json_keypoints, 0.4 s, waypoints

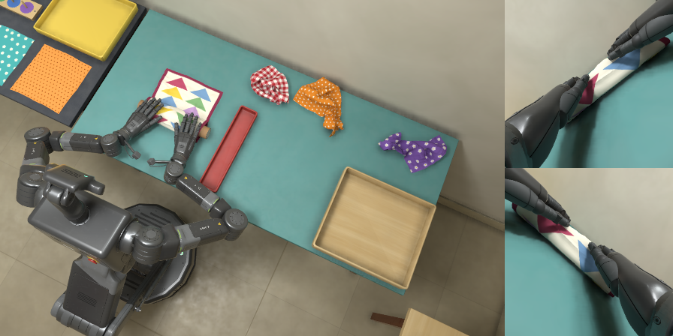R 517 -82 -12, 51 11 -86, 84 18 52, 30, tips 56 104 74, 26 144 97, 4 153 102, -18 145 97, -40 124 84. L 515 83 -11, 51 -11 -85, -83 18 -52, 29, tips 56 -104 74, 27 -143 97, 4 -153 102, -18 -145 98, -39 -122 86. Base. Camera 75 -577 1626, 26 11 -96, 42 -91 1
{"right": {"points": [455.8, -94.6, 90.5, 495.8, -86.2, -25.0, 537.2, -77.3, 0.7], "thumb": [55.9, 103.8, 74.3], "index": [26.5, 143.7, 96.7], "middle": [4.4, 153.1, 101.5], "ring": [-17.7, 144.9, 97.4], "little": [-39.6, 123.8, 84.4]}, "left": {"points": [454.1, 96.0, 91.8, 494.7, 87.7, -23.5, 535.7, 78.6, 2.1], "thumb": [55.7, -103.9, 74.5], "index": [26.6, -142.9, 97.2], "middle": [4.1, -153.2, 101.9], "ring": [-17.8, -144.7, 97.7], "little": [-39.5, -122.3, 86.3]}, "base": [0.0, 0.0, 0.000]}

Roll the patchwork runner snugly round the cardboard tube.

{"right": {"points": [443.5, -94.2, 89.6, 482.5, -85.8, -26.2, 524.3, -76.8, -0.8], "thumb": [55.1, 104.2, 74.4], "index": [26.4, 143.7, 96.6], "ring": [-17.8, 145.0, 97.3], "little": [-39.8, 124.8, 83.7]}, "left": {"points": [442.0, 95.3, 90.1, 481.4, 87.2, -25.6, 522.6, 78.6, -0.6], "thumb": [55.2, -103.5, 74.1], "index": [26.6, -143.3, 96.8], "middle": [4.0, -153.3, 101.8], "ring": [-17.6, -143.7, 98.3], "little": [-40.1, -123.8, 84.0]}, "base": [-0.4, 0.1, 0.000]}
